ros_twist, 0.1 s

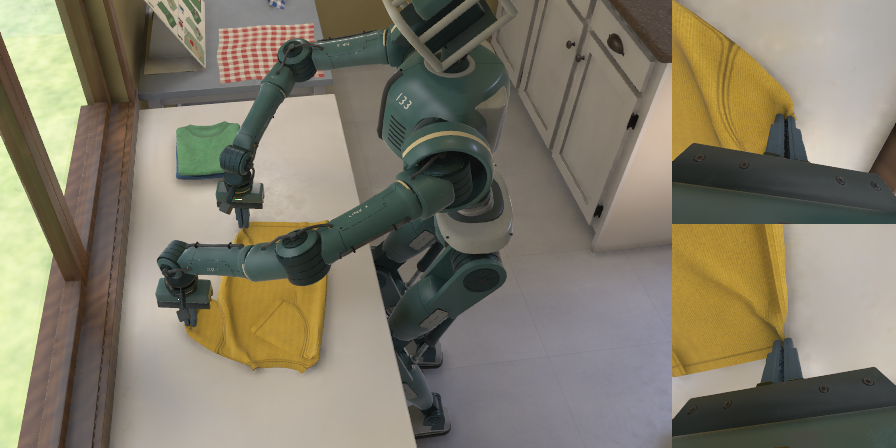R 491 -23 775, 1 -1 -100, 100 -4 1, 3. L 581 280 775, 1 -1 -100, 100 -4 1, 3. Base. Camera 255 1209 2053, 0 -69 -72, -100 0 0

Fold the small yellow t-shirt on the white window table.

right_twist: {linear: {x: -0.004, y: 0.000, z: 0.000}, angular: {x: 0.01, y: -0.03, z: 0.00}}
right_gripper: {position: 0.006}
left_twist: {linear: {x: 0.000, y: 0.000, z: 0.000}, angular: {x: 0.00, y: -0.03, z: 0.00}}
left_gripper: {position: 0.006}
cmd_vel: {linear: {x: 0.000, y: 0.000}, angular: {z: 0.00}}
